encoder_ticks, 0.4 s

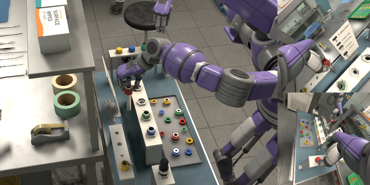R joints 132 87 -83 118 118 -79 -21, 375 -287 273, 0 0 -100, 56 83 0, 40, tips 15 19 125, 24 74 125, 6 74 125, -10 40 66. L joints 138 28 -106 91 85 -61 51, 584 36 248, 0 0 -100, -96 28 0, 13, tips 15 -26 124, 15 -64 126, 7 -44 67, -10 -41 60. Torso joints 462. Base. Camera 773 1155 1268, -15 -72 -68, -98 19 1
3552,3039,1107,3388,3385,1150,1814,40,15,19,125,24,74,125,6,74,125,-10,40,66,3622,2363,841,3084,3013,1352,2631,13,15,-26,124,15,-64,126,7,-44,67,-10,-41,60,462,0,0,2048

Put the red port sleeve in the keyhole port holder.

3550,3040,1105,3389,3385,1152,1813,39,15,20,125,24,74,125,6,74,125,-10,40,66,3675,2103,826,3013,3017,1126,3121,0,15,-34,123,16,-57,124,7,-44,67,-10,-41,60,463,0,0,2048
